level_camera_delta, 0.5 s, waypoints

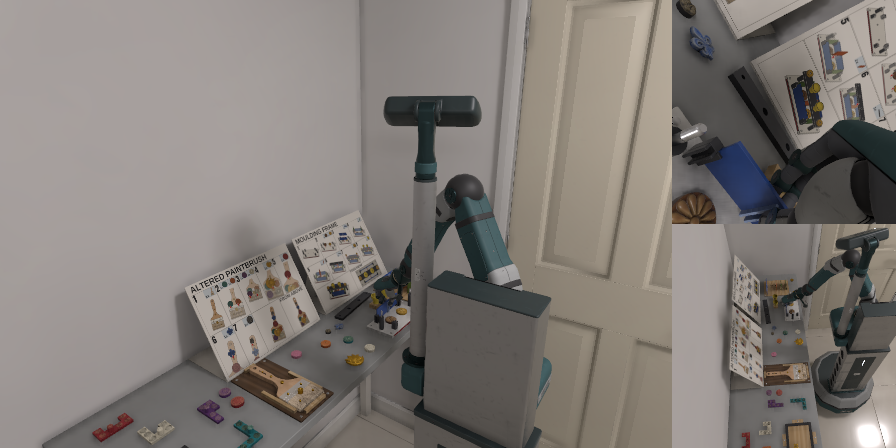R 156 811 1461, 17 93 31, -79 -6 61, 5, tips 14 37 125, 23 56 126, 6 57 126. Base. Camera 870, -1 33 94, 100 3 0

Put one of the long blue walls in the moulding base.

R500508501500500500498t500500500i500500500m500500500 B499500500
